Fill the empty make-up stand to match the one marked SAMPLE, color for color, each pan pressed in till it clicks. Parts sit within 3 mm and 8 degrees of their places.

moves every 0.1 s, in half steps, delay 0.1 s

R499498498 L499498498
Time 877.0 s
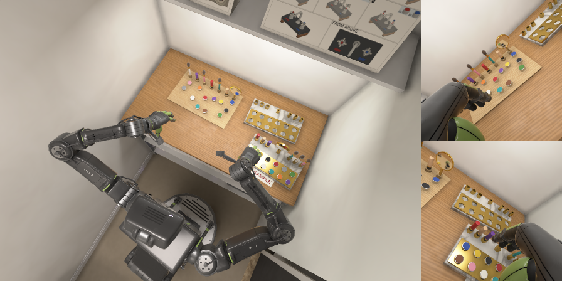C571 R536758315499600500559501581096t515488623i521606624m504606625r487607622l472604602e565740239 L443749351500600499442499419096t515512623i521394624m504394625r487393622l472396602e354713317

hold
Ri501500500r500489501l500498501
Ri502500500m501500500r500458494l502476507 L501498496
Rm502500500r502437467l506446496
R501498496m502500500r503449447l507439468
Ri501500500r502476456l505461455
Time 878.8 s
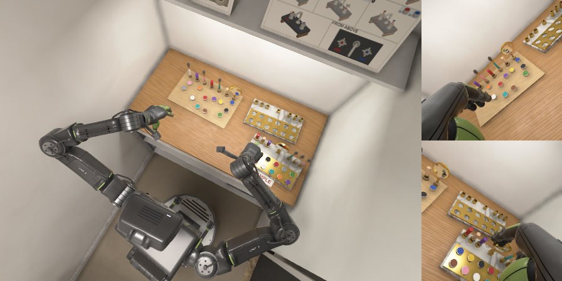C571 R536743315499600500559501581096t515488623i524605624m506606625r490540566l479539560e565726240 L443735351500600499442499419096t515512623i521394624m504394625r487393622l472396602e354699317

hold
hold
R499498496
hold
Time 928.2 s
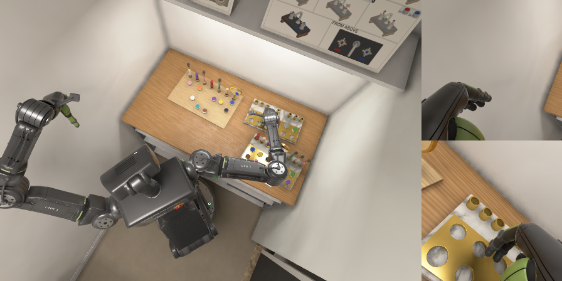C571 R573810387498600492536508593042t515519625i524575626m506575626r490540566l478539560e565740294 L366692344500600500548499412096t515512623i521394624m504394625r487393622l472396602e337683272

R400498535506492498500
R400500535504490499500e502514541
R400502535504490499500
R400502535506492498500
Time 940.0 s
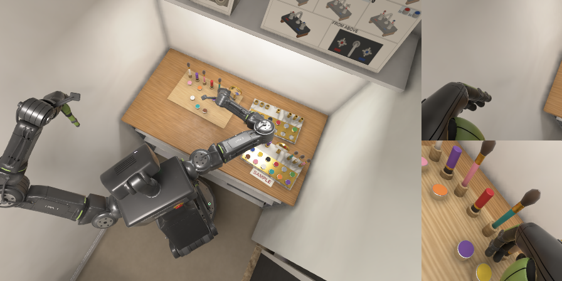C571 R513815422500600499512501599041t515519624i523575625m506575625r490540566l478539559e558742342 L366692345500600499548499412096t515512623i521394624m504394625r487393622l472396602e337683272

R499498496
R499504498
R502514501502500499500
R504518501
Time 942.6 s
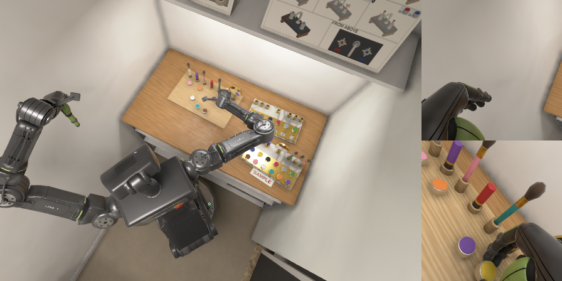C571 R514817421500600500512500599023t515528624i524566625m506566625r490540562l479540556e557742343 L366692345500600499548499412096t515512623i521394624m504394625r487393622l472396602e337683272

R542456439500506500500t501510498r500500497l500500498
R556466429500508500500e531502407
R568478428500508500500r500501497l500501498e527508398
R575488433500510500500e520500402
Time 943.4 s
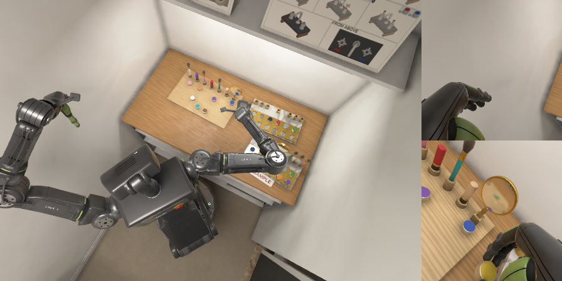C571 R542807397500600500524500597023t515528624i524566625m506566625r490541557l478542552e566741307 L366692345500600499548499412096t515512623i521394624m504394625r487393622l472396602e337683272

R600494486500510500500t500510497r500502499
R600498496500510500500
R594508504500508500500
R586518511500506500500e501504512
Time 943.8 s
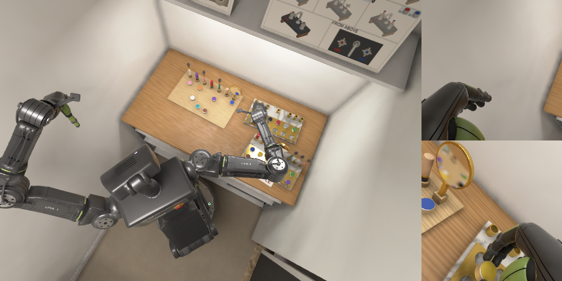C571 R564807394500600500531500595023t515528624i524566625m506566625r490543556l478542551e565738298 L366692345500600500548499412096t515512623i521394624m504394625r487393622l472396602e337683272

R563524512499504498500e502514516
R533526508e502512514
R511518503e501504510
hold
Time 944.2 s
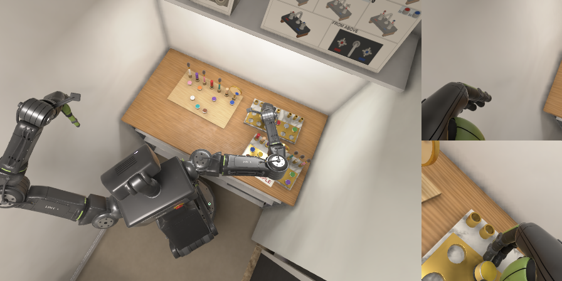C571 R576813396500600500533500594023t515528624i524566625m506566625r490543556l478542551e566739301 L366692345500600500548500412096t515512623i521394624m504394625r487393622l472396602e337683272

hold
hold
hold
hold
hold
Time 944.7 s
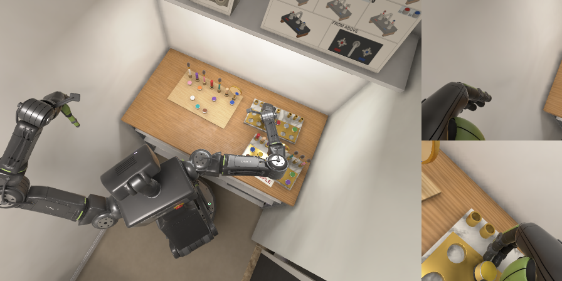C571 R576813396500600500533500594023t515528624i524566625m506566625r490543556l478542551e566739301 L366692345500600500548499412096t515512623i521394624m504394625r487393622l472396602e337683272

R498500501
hold
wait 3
R500500500
R500502500
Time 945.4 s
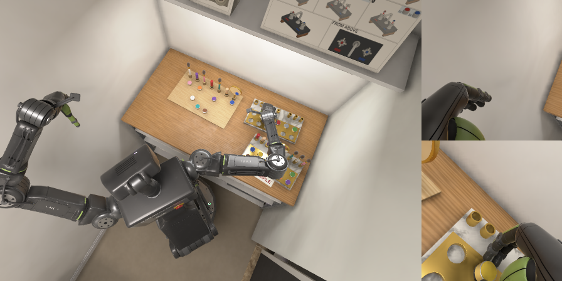C571 R576814396500600500533500594023t515528624i524566625m506566625r490543556l478542551e566739302 L366692345500600500548499412096t515512623i521394624m504394625r487393622l472396602e337683272

R498506501
R498506501
R498506501
R498506499
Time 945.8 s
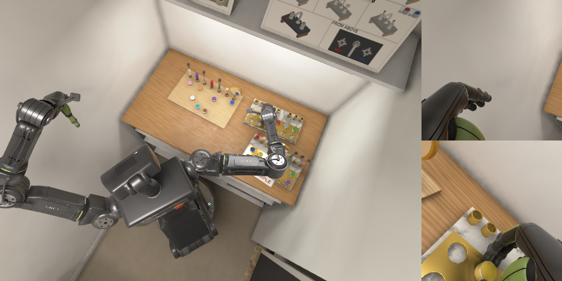C571 R576815397500600500533500594023t515528624i524566625m506566625r490543556l478542551e566740302 L366692345500600500548499412096t515512623i521394624m504394625r487393622l472396602e337683272

R498502499
hold
Rt502510498
hold
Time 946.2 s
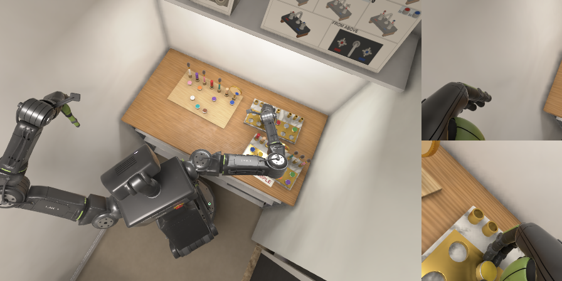C571 R576816396500600500534500594023t515528624i524566625m506566625r490543556l478542551e566740303 L366692345500600500548499412096t515512623i521394624m504394625r487393622l472396602e337683272

Rt501505499i500497499m500497499
Rt499500500i500499500m500500501
Rt499498500i500502500m500502500
Rt500496500i500505500m500504500
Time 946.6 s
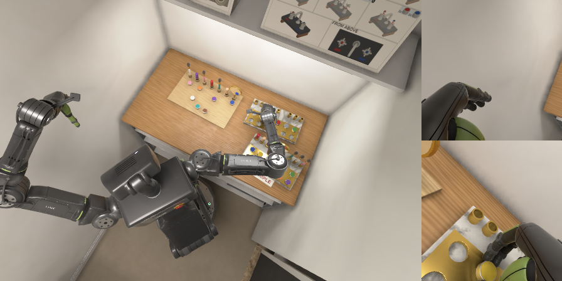C571 R576816396500600500533500594025t514527624i524566625m506567626r490543556l478542551e566740303 L366692345500600500548499412096t515512623i521394624m504394625r487393622l472396602e337683272

Rt500493500i500508500m500508500r500499502l500499501
Rt501494500r500497503l501497503
Rm500504500r500499505l500499504
Rr500499503l500499503
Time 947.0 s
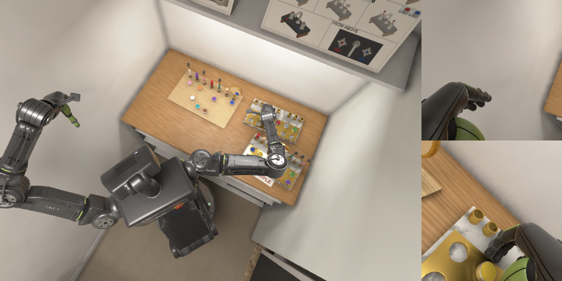C571 R576816397500600500533500594039t515520624i524574625m506575626r490541558l478540553e566740303 L366692345500600500548499412096t515512623i521394624m504394625r487393622l472396602e337683272

Rr500501505l501499506
Rr500499505
R498490499r500499505
R497478495499500502500r500500502
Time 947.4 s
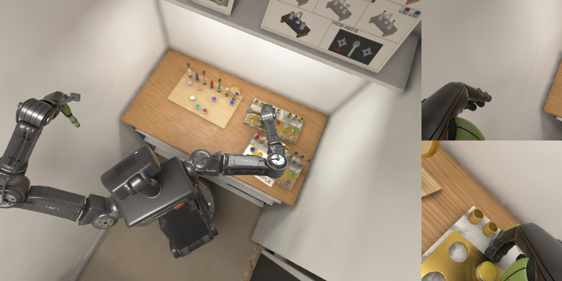C571 R576816397500600500533500594040t515519624i524574625m506575625r490541564l479539559e566740303 L366692345500600500548499412096t515512623i521394624m504394625r487393622l472396602e337683272

R493474483493500504500r500500501
R487482466485500504500
R486494462483500505500
R489508476489500505500
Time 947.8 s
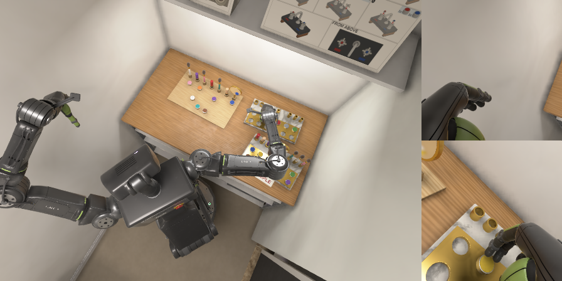C571 R574812392498600493534508594040t515519624i524575625m506575625r490540566l479539559e566737301 L366692345500600500548499412096t515512623i521394624m504394625r487393622l472396602e337683272

R496516491495500503500
R498518499
R498522499
R499520496
